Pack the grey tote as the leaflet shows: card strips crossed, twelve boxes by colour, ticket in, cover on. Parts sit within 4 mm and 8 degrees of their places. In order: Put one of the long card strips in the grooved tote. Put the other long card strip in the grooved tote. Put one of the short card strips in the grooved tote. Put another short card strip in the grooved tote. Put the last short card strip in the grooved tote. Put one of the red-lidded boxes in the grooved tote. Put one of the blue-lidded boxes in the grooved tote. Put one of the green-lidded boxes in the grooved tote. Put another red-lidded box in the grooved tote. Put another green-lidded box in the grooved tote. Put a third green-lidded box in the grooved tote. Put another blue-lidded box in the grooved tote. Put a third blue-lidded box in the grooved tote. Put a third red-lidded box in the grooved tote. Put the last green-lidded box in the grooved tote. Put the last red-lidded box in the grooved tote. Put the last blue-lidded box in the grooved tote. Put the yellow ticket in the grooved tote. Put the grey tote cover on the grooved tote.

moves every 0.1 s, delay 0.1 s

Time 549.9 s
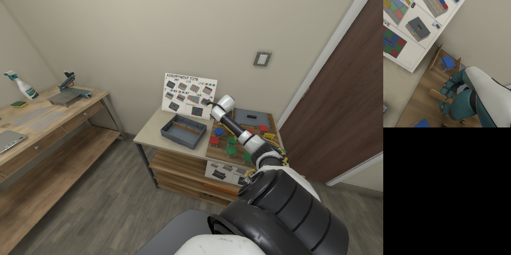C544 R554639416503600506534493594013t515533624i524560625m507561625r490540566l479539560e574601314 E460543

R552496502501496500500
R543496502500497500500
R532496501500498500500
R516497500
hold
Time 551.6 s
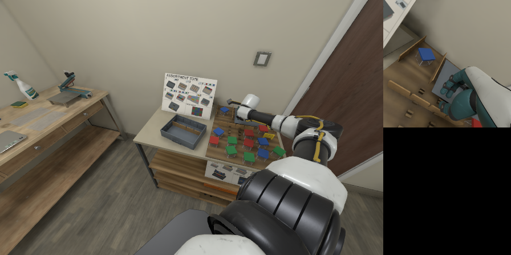C544 R580638418502600507528493596013t515533624i524560625m507561625r490540566l479539560e592572313 E460543

R500516497
R499523497
R498525498500499500500
R499525498
R499523498
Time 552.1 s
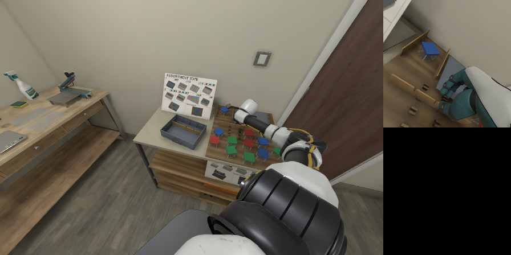C544 R580647418502600507527493596013t515533624i524560625m507561625r490540566l479539560e587587311 E460543

R499518498
R499513498
R499506499
hold
hold
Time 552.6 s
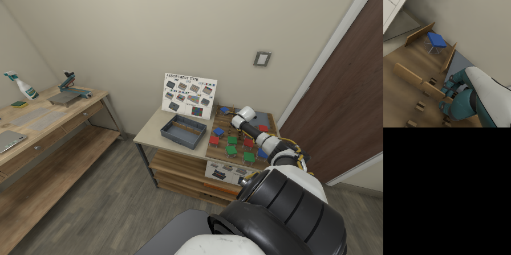C544 R580656417502600507527493596013t515533624i524560625m507561625r490540566l479539560e582597310 E460543

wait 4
R499498500
hold
R499498499
hold
Rt500505500i500495500m499494500
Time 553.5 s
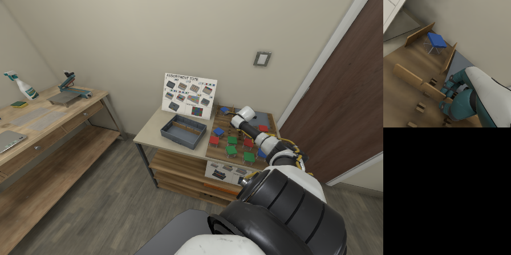C544 R580656418502600507527493596013t515533624i524560625m507561625r490540566l479539560e581597310 E460543

hold
Rt500505500i499494500m500494500
Rt500504500i499494500m500494500
R500497498t500504500
R499491498t500502499i500498499m500498499
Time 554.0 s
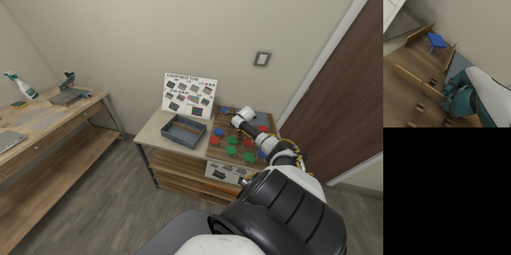C544 R580656418502600507527493596000t515538625i524554626m506553626r490540566l479539560e581597310 E460543

R499482498t501507497i499497498m500497497r500500498l500500499
R500469499t501511496i499495497m499494496r500500497l501500497
R498461498t501511496r500500497
R486463495500501500500i499495498r500500497l501501497
R471470492500502500500m500494497r500500497
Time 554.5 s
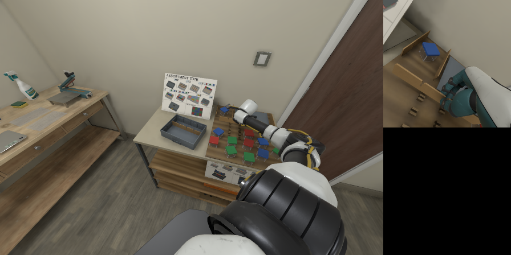C544 R579644418502600507527493596000t515540624i524553625m506553625r490540563l479539557e588587311 E460543

R457482490499503500500r500500497l500500498
R449492488499504500500i498494498r500500497l500500498
R444498488500504501500
R443498488500503500500r500501497l500501498
R443498488500503500500
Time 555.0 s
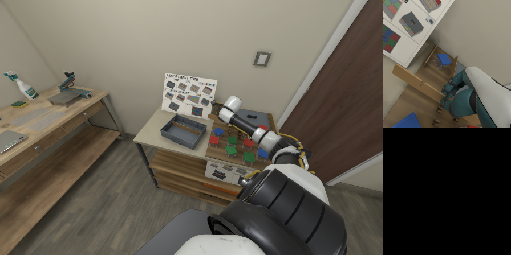C544 R555638413502600507533493594000t515540624i523553625m506553625r490540559l479540554e583593312 E460543

R443498488500504500500
R443499488500504500500r499501499l500501499
R444499488500504500500
R444499488500504500500
R444499488500504500500i499495498r500501499l500501499
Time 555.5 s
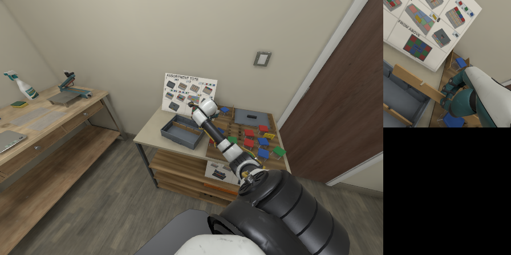C544 R525637407502600507540493591000t515540624i523553625m506553625r490541557l478541552e553616312 E460543

R444498488500503500500
R444498487500504500500
R445498487500504499500
R447499488500504500500
R456499490500503500500
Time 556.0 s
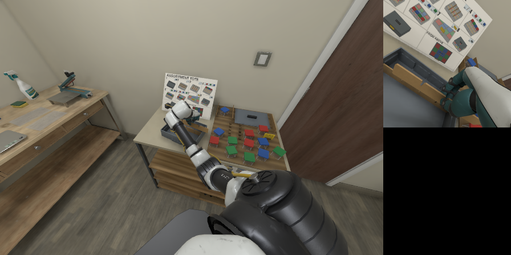C544 R496637401503600506546493589000t515540624i523553625m506553625r490542556l478542551e520621309 E460543

R468498492500502500500
R483498495
hold
R500499499
hold
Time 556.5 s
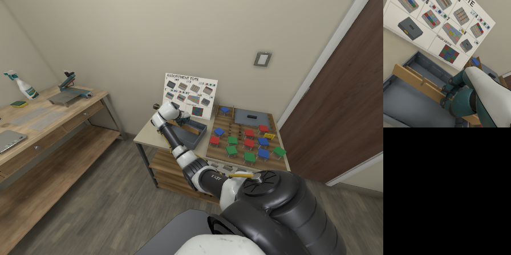C544 R485637399503600506548493587000t515540624i523553625m506553625r490542556l478542551e506619307 E460543

R500499499
R500503499501500502500
R501508499503499503500
R501510499502499503500
R501510499
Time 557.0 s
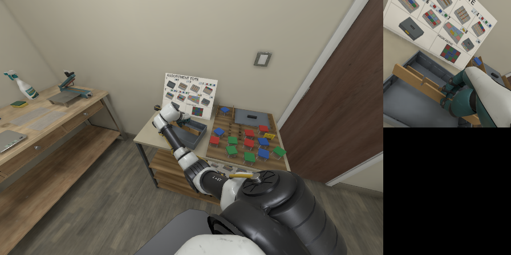C544 R485640399500600508548493588000t515540624i523553625m506553625r490542556l478542551e508620306 E460543

R501508499
R501507498500500499500
R501505498500500498500
R500503499499500498500
R499504499499500497500
